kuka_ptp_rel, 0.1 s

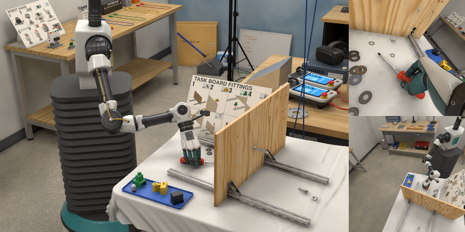R joints 9 40 95 3 -89 90, 433 -550 770, 14 1 -99, 7 -100 0, 16, tips 17 31 124, 15 63 125, 4 61 125, -13 59 121, -27 57 109. Torso joints 275. Base. Camera 180 -2319 1853, 8 90 -44, 99 -11 -3

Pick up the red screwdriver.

GRIP(0.8)
SET_thumb({thumb_x -1.0, thumb_y -0.8, thumb_z 0.7})
SET_index({index_x 0.4, index_y -1.4, index_z -1.2})
